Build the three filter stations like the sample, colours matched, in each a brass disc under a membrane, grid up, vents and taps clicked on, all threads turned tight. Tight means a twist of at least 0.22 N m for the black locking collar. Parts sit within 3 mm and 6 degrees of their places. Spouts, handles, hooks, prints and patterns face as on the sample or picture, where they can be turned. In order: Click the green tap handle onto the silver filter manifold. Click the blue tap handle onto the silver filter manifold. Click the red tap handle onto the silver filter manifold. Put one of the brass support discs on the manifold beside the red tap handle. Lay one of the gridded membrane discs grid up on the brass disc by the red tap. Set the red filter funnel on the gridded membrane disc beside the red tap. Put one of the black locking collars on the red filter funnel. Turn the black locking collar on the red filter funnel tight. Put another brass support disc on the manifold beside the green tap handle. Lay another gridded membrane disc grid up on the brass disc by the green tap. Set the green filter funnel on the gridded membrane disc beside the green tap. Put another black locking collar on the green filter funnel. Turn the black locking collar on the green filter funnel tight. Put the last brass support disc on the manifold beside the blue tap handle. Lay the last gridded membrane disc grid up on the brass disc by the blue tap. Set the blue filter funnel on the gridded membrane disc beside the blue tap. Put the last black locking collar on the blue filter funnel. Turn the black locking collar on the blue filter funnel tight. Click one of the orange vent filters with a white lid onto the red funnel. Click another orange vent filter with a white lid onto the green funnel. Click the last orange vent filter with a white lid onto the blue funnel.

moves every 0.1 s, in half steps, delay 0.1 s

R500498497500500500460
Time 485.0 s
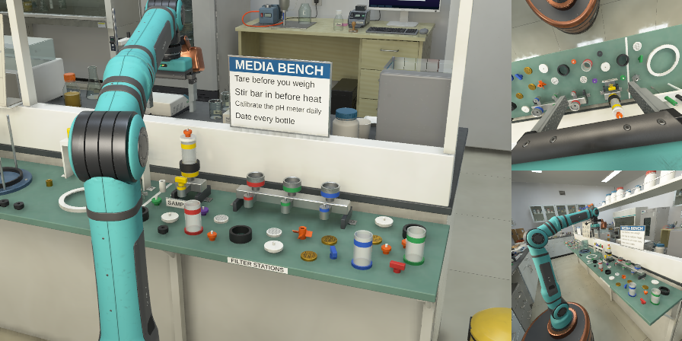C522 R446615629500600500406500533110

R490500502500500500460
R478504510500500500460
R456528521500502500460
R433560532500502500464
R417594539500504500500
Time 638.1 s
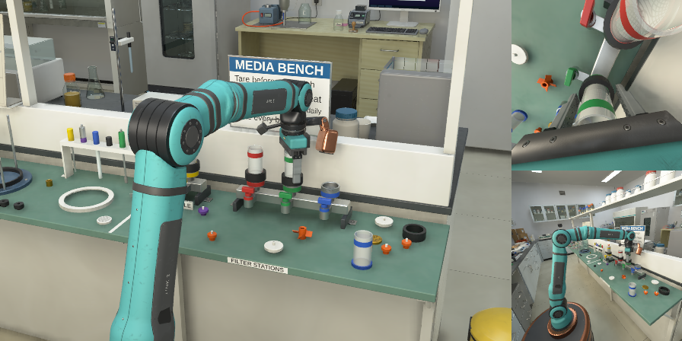C522 R525671648500600500476500597068

hold
R500498500500546500460
R500498500500590500460
R498498499500626500460
R498498499500638500490
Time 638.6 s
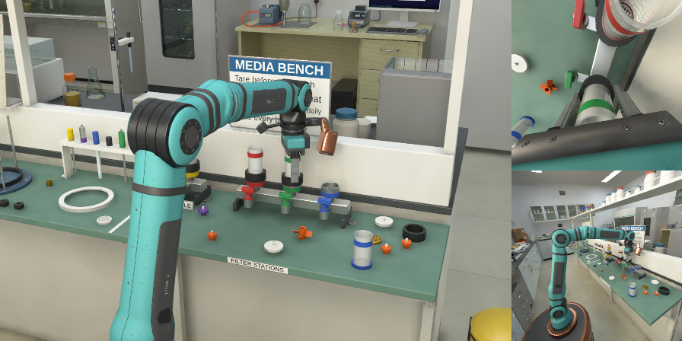C522 R525671648500600500496500600059

R498498499500640500490
R498498499500640500490
R498498499500640500500
R498498499500640500500
R498498499500640500500
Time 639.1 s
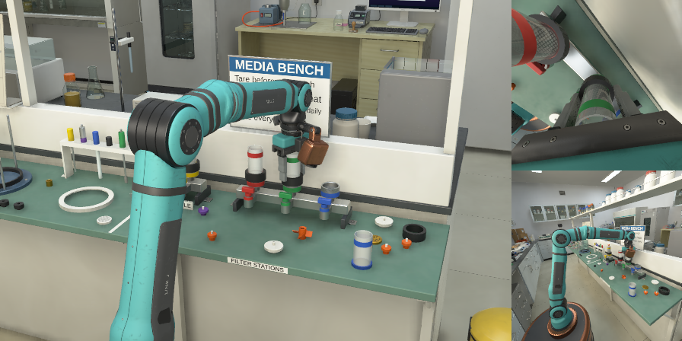C522 R525671648500600500582500557059

R498498499500632500500
R498498499500594500500
R498498499500550500500
hold
hold
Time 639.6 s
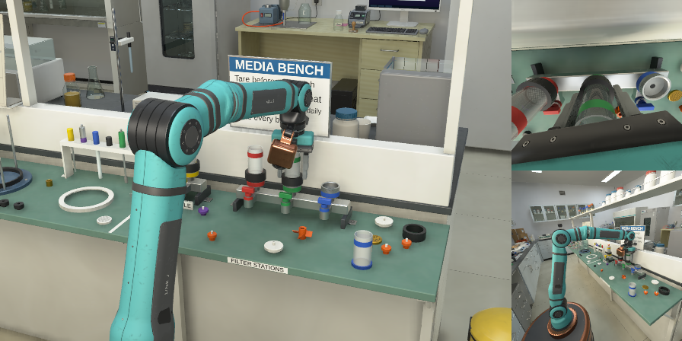C522 R525671648500600500598500479059

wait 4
R498500499
hold
hold
R498500499500454500510
R498500499500410500509
R498498499500374500500
R498496499500364500500
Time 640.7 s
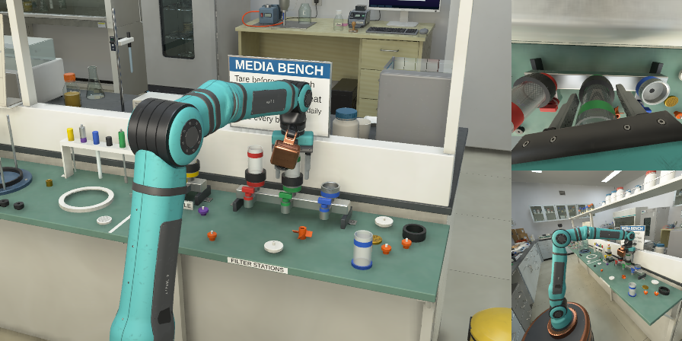C522 R525672648500600500600500498068

R498496499500360500500
R498498499500360500500
R498498499500360500500
R498498499501360498500
R498498499501360498500
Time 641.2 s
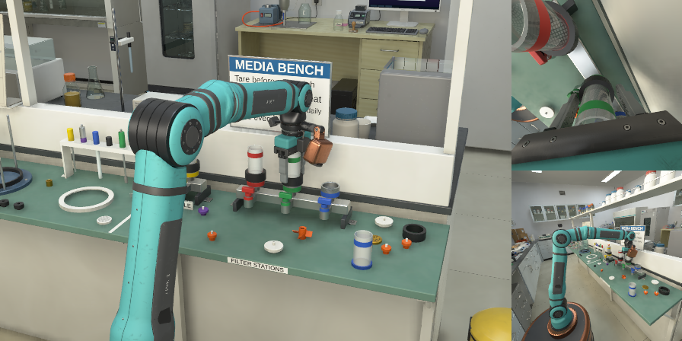C522 R525671648500600499555501583068

R498498499501368498500
R498496499500406500500
hold
hold
hold
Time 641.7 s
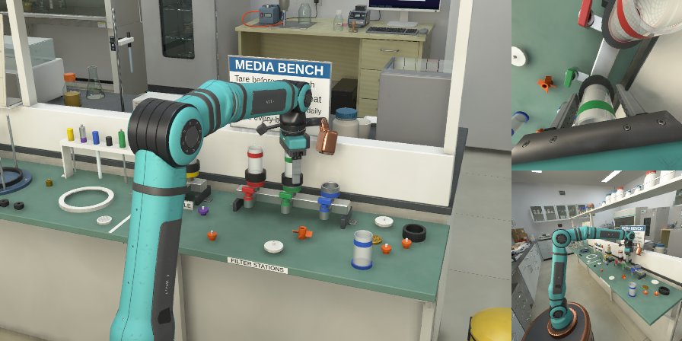C522 R525671648500600500477500597068

hold
R498498499500546500460
R498498499500590500460
R498498499500626500460
R498498499500636500490
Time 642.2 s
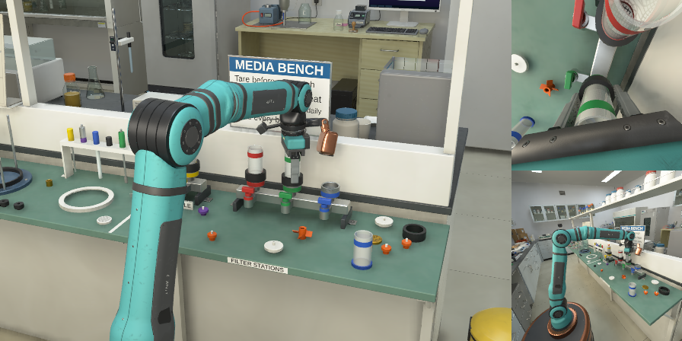C522 R525671648500600500496500600059

R498498499500640500490
R498498499501640498490
R500498500501640498500
R500498500500640500500
R500498500500640500500
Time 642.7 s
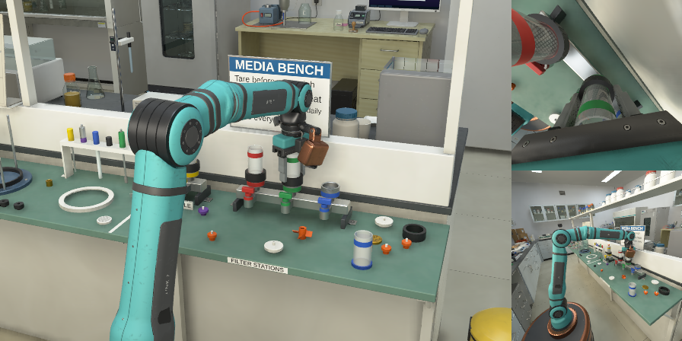C522 R525671648500600500582500557059

R500498500500632500500
R500498500500594500500
hold
hold
hold
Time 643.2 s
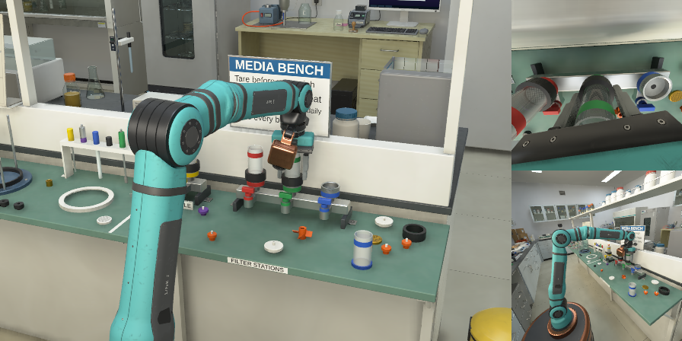C522 R525672648499600500598501479059

hold
R500498500501456498510
R500498500501410498500
R498498499500372500500
R498496499498362499500
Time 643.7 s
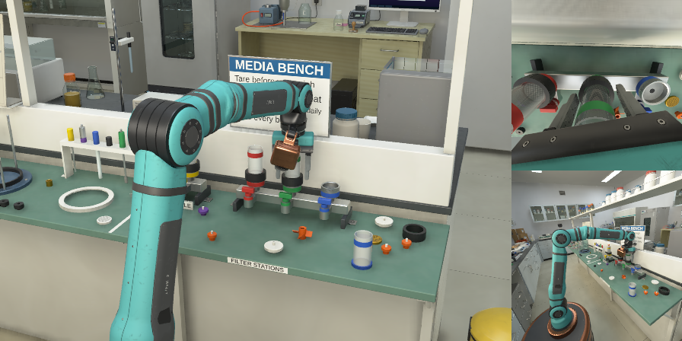C522 R525672648500600500600500497069

R498496499498360499500
R498496499501360498500
R497498497500360500500
R498498496500360500500
R498498499500362500500
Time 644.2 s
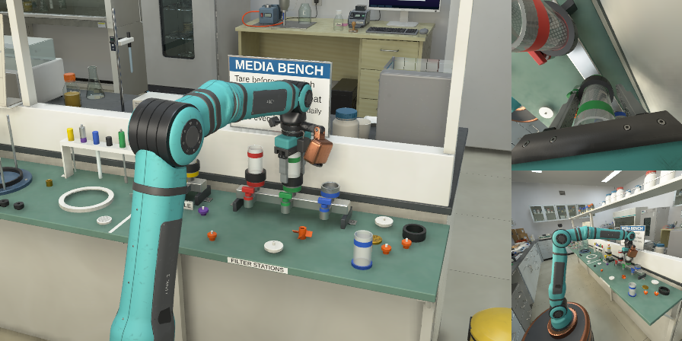C522 R525672648500600500555500584069

R498498499500368500500
R498496499503406500500
hold
hold
R498498499500498500500
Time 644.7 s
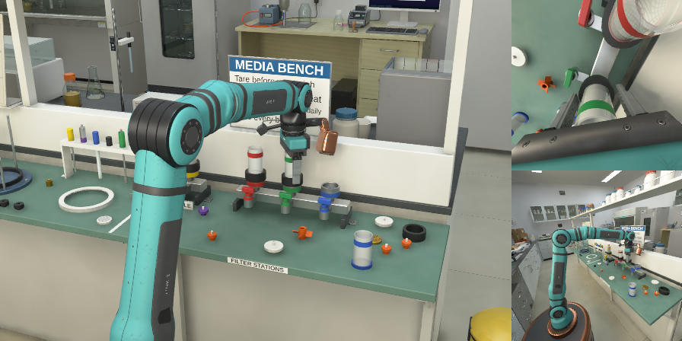C522 R525672648500600500477500597069

hold
hold
R498498499500544500460
R498496499500590500460
R498498499500626500460
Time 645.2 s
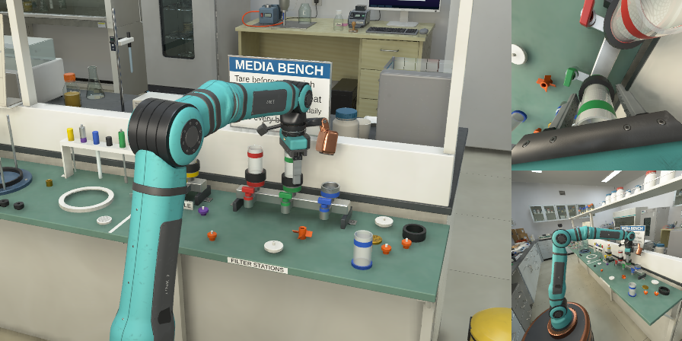C522 R525672648500600500480500598065

R498498499500638500490
R498498499500640500490
R498498499500640500490
R498498499500640500500
R498498499500640500500
